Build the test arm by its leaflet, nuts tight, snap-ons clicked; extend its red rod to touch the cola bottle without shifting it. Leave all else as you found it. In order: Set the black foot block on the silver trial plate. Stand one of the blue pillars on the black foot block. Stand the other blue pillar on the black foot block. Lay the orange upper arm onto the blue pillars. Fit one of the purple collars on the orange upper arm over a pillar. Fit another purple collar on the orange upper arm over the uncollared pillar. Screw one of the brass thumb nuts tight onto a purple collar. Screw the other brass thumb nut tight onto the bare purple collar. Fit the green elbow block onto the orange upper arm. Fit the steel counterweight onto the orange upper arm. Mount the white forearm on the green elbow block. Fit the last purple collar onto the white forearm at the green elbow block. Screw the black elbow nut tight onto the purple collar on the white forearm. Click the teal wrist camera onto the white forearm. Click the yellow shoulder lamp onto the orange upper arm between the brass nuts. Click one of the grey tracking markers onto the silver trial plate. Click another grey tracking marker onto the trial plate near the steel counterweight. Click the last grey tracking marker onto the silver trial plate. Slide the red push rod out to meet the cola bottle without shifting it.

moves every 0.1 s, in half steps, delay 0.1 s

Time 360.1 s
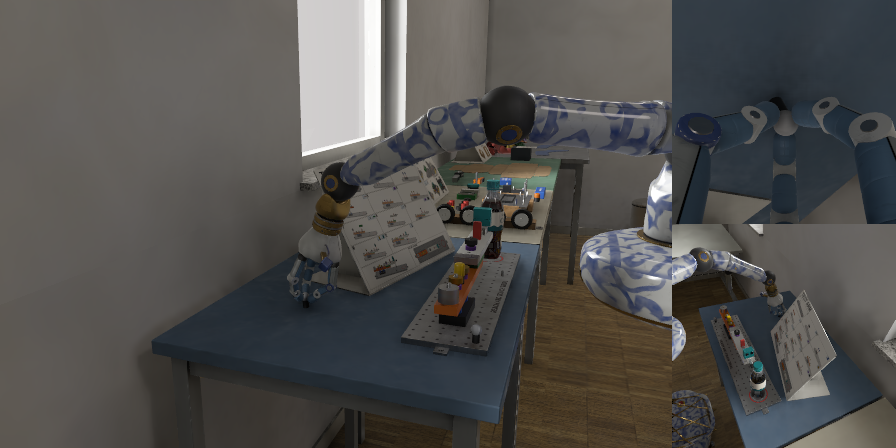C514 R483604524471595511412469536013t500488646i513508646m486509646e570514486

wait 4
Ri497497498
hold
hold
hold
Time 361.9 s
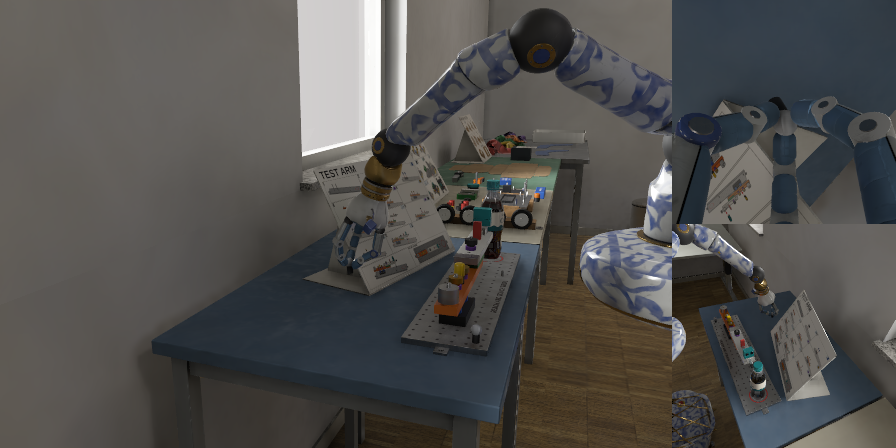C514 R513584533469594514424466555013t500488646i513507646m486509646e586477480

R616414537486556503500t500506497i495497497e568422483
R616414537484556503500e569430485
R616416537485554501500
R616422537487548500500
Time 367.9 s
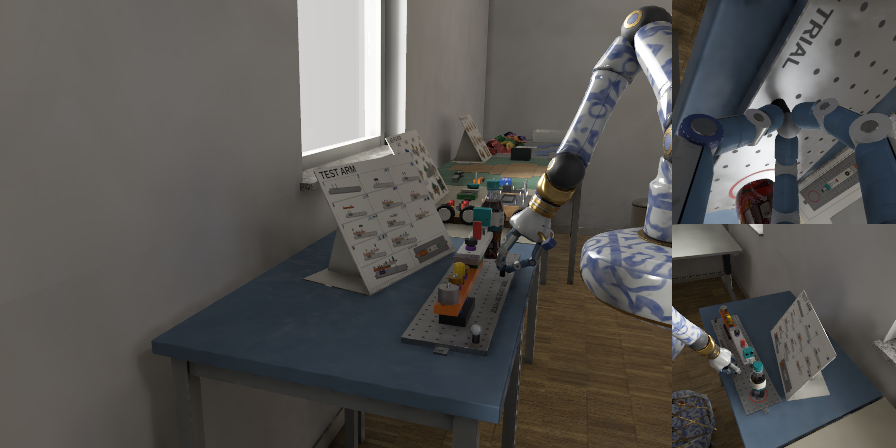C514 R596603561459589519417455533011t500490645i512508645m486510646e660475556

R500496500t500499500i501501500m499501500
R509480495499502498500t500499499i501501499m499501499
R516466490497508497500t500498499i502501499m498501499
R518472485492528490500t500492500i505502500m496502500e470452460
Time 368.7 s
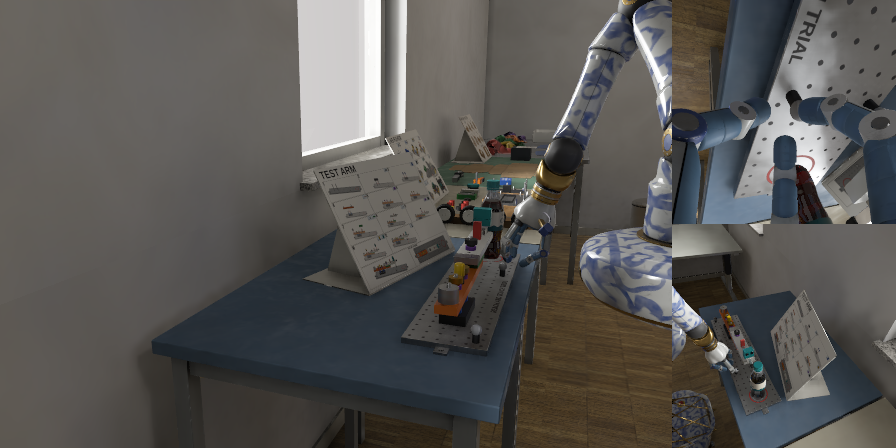C514 R600597557471594519423465554025t500480646i518511646m482511646e653464547

Ri501500500
R499500498500504500500t500502500i498499500m502498500
R502500493496522493500t500505500i497498500m504497500e482496496
R506498487493542485500t500505500i496498500m504497500e471496495
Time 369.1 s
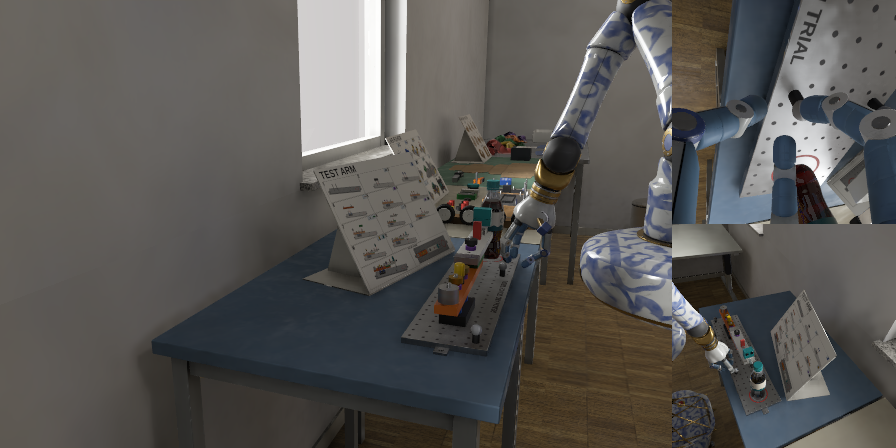C514 R601597557474595520426467558026t500479647i518511646m482511647e651464547

R504492480494554483500t500505500i496498500m505497500e479502501
R501482472495558485500t500505500i496498500m505497500e494510508
R491466467499558492500t500505500i496498500m505497500e499504504
R479450463505558496500t500505500i496497500m505497500e488486483
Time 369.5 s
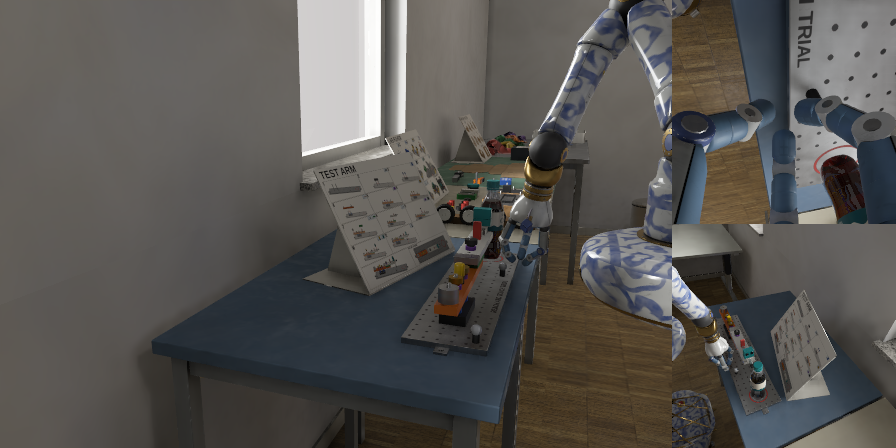C514 R601594552493597522452477585014t500486647i514508646m487507647e649464547

R470438461507552502500t500505500i496497500m505497500e480468458
R463434464507546508500t500505500i496497500m505497500e480460448
R453436473505546509500t500505500i496498500m505497500e480468454
R443444481503548509500t500505500i496498500m505498499
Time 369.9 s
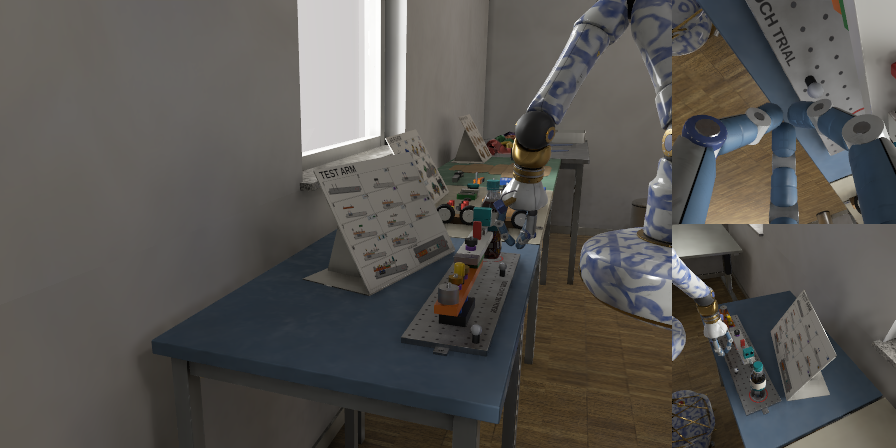C514 R596582545499596527484473595003t500491647i510505647m492504647e646458539

R431458496496550508500i496498500
R424472513491550505500t500502499i498499499m504497498
R430492523489542504500t500505497i494496497m507495496
R444508523491532503500e462534532
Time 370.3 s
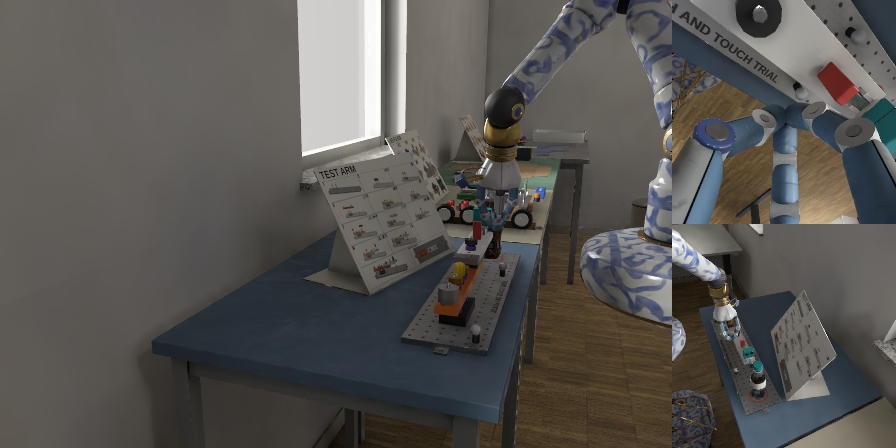C514 R580572545505597523526477594000t500493648i508505647m494504648e638461541

R470520516496518501500m507495496
R492524509t500505498
R501516504501500502500i495497497
hold
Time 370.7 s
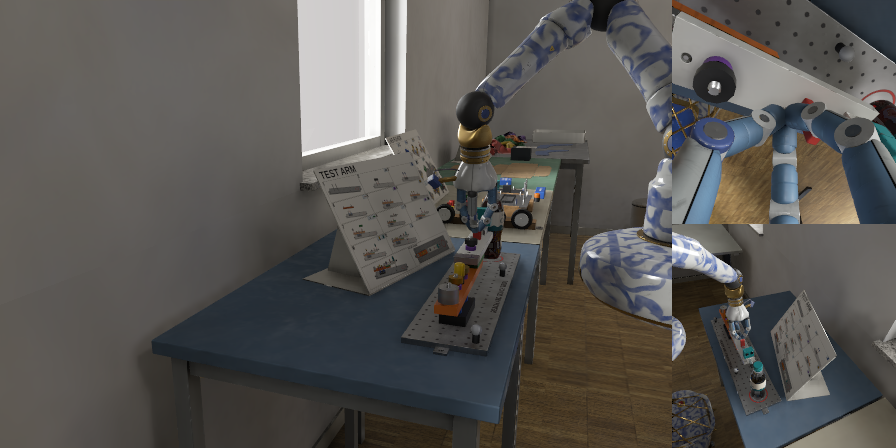C514 R574576547508598519537480591000t500493647i507504647m494504648e634465544

hold
Rm507496496
R501500502
R503498509
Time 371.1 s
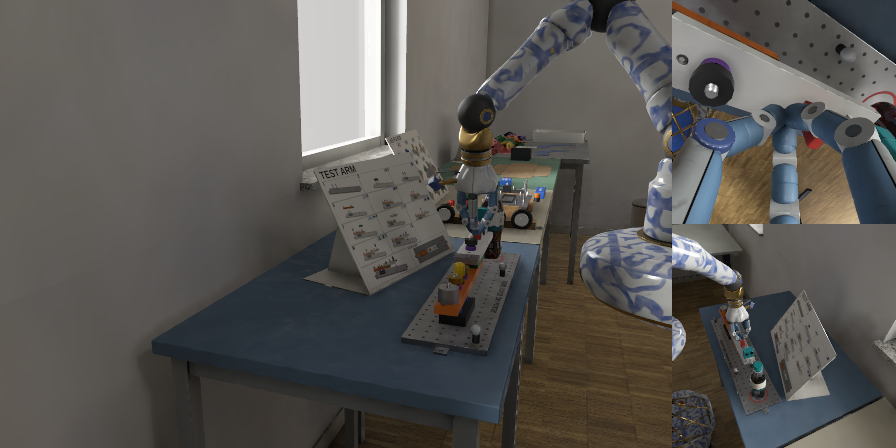C514 R574577548507598519537480591000t500493647i507504647m494504648e634465544

R506498517t500504497m506496496
R506498519
R506500517
R508500516m506497497
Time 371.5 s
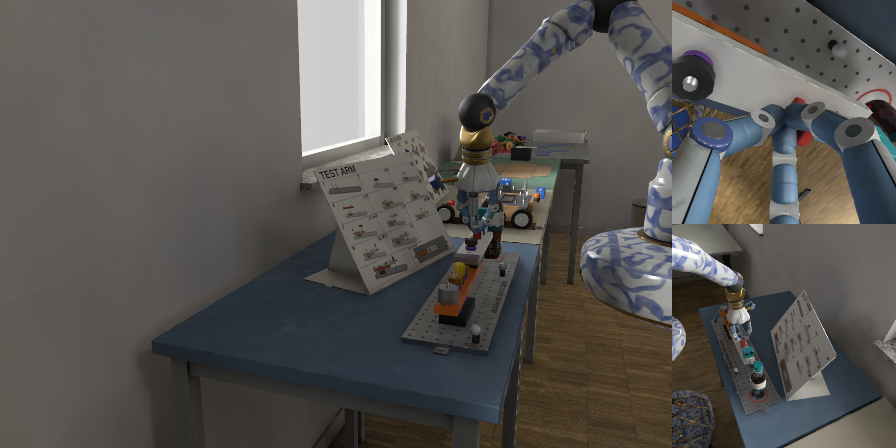C514 R576576552507598519537480591000t500493647i507504647m494504647e636466545

R508500516
R508500516
R508500516
R508500516t500504498
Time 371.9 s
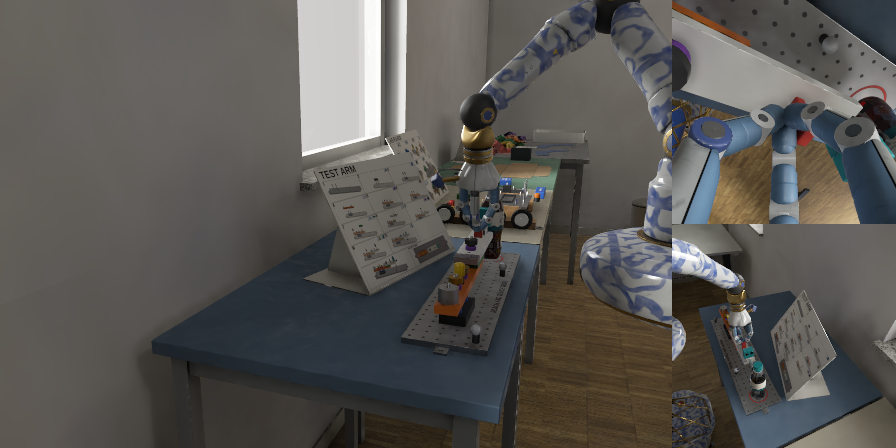C514 R577576555507598519537480591000t500493647i507504647m494504647e638466546

R506498517
R504498513m506498497
R503500509e501496496
Re498496494
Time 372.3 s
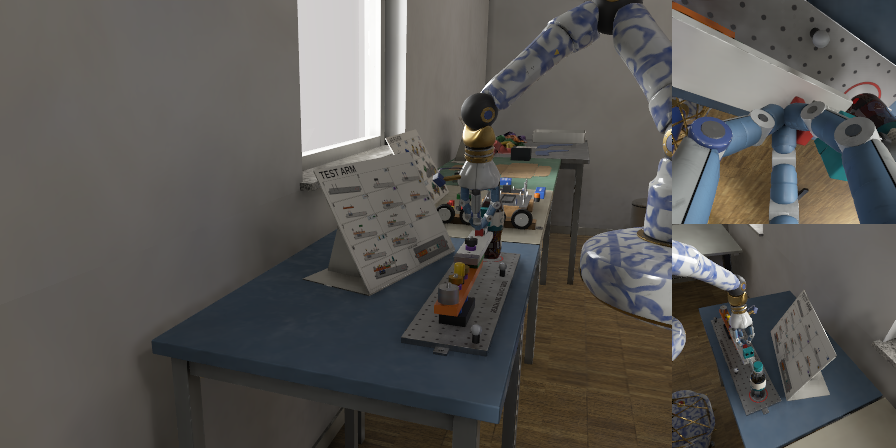C514 R578576558507598519537480591000t500493647i507504647m494504647e639466547

hold
hold
R503500503500502500500
hold
R501500504t500504498
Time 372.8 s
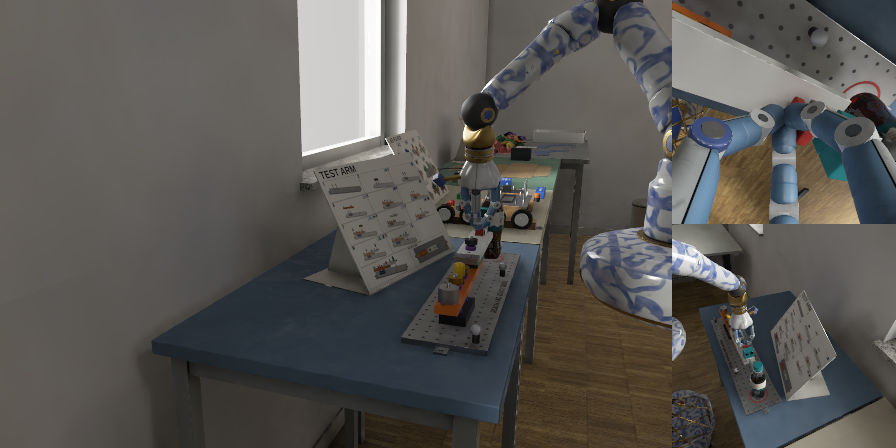C514 R578576558507598519537480591000t500493647i507504647m494504647e639466546

R501500504
Rm505498497
hold
Rt500503498
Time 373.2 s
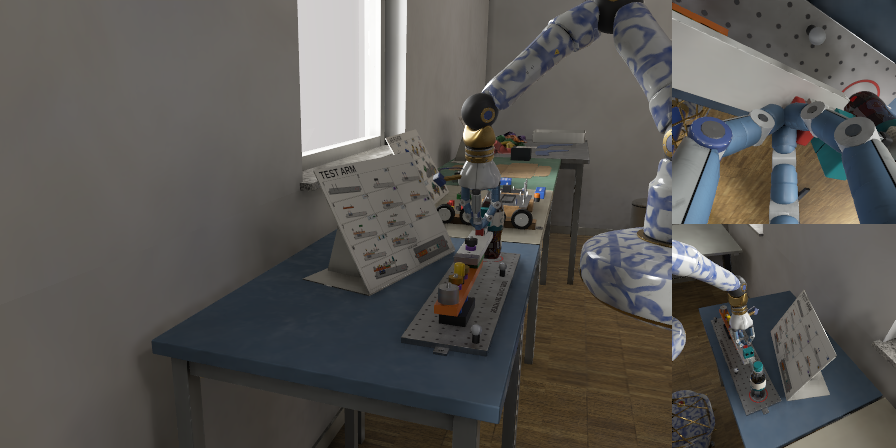C514 R579576559507598519538480590000t500492647i507503647m494504647e639466547

hold
Rm505499497
hold
hold
R501498502501500502500
R503498503
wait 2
